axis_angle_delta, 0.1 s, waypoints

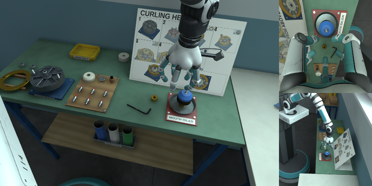R 618 17 136, 0 0 -100, -97 25 0, 66, tips 0 -41 147, 39 -13 147, 24 33 147, -24 33 147, -39 -13 146. Base. Camera 231 -208 542, 45 49 -75, 76 -65 3

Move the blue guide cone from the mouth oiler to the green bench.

position: 2.2 -3.2 -2.2; rotation: -0.43 -0.30 -0.85 0.6; gripper: 6.6; thumb: 0.0 0.0 0.0; index: 0.0 -0.1 0.0; middle: 0.0 0.0 0.0; ring: 0.0 0.0 0.0; little: 0.0 0.0 0.0
base: 0.0 0.0 0.0
